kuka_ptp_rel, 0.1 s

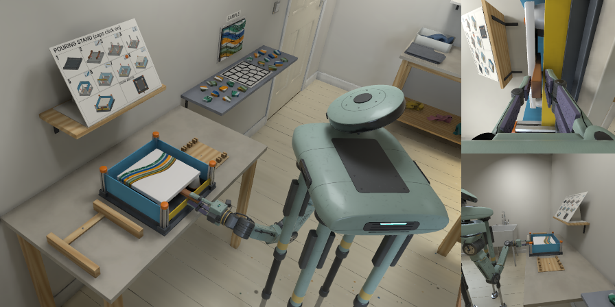R joints -47 10 -69 129 -67 -76 -43, 251 513 897, 63 78 3, 1 2 -100, 26. Torso joints 609. Base. Camera -919 630 2085, 77 -16 -62, -11 -99 11

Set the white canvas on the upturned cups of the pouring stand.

PTP_REL {A1 0.16, A2 -0.82, A3 -0.50, A4 0.45, A5 -0.75, A6 0.15, A7 -0.23}
